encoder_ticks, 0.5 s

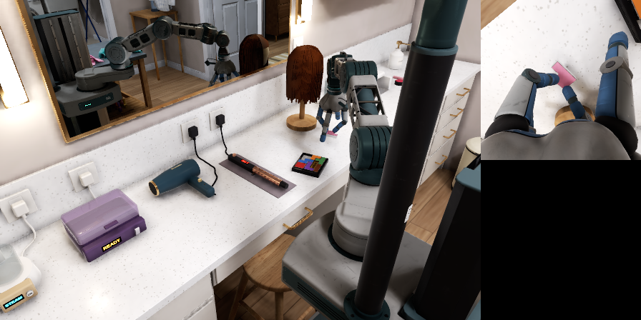R joints 62 -19 59 50 1 70 -64, 521 -508 61, 0 -1 -100, 94 34 0, 16, tips 0 -17 157, 108 0 151, 0 17 157, -106 0 152. Torso joints 571. Base. Camera -237 628 774, 64 -54 -54, -66 -75 -4
2755,1830,2724,2619,2060,2847,1322,16,0,-17,157,108,0,151,0,17,157,-106,0,152,571,0,0,2048

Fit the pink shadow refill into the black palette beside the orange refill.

2767,1749,2536,2963,2049,2694,1891,1,0,-10,153,109,0,150,0,5,152,-98,0,156,572,0,0,2048
